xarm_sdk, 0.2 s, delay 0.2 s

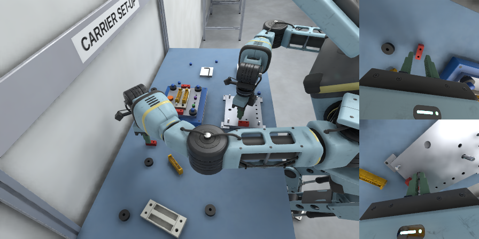R 387 76 42, 1 0 -100, 0 -100 0, 6. L 642 384 51, 0 0 -100, 46 -89 0, 30. Base. Camera 195 707 670, 46 -53 -71, -81 -58 -9
right.set_servo_cartesian([387.1, 75.9, 42.0, 179.9, -0.4, -0.1])
right.set_gripper_position(50)
left.set_servo_cartesian([642.1, 384.5, 50.8, 180.0, -0.2, 27.3])
left.set_gripper_position(230)
base.move(0.0, 0.0, 0.0)

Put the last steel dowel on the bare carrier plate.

right.set_gripper_position(197)
left.set_servo_cartesian([642.1, 384.5, 51.0, 180.0, -0.2, 27.3])
